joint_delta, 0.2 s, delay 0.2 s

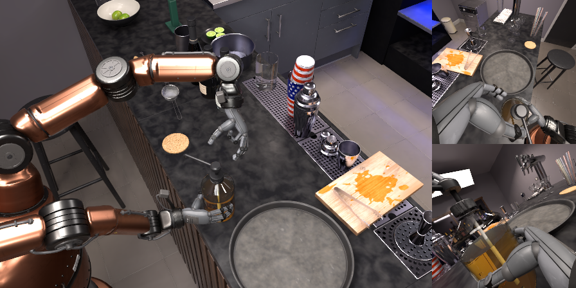R joints -37 104 3 62 7 -60 63, 511 348 74, 32 94 -13, 95 -32 1, 81, tips 13 -10 103, 18 93 102, 3 93 104, -10 92 101. L joints 53 62 71 46 -47 88 10, 532 389 265, -42 -59 -69, -85 0 52, 67, tips 13 0 105, 19 -78 106, 5 -79 105, -9 -34 55. Torso joints 355. Camera 761 -270 1055, -24 63 -74, 95 30 -5

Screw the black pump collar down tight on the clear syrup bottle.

R501500500498500502501495t501518504i500493502m499494501r500501500 L450410386613419466748499t500500500i500500500m500499500r500500499
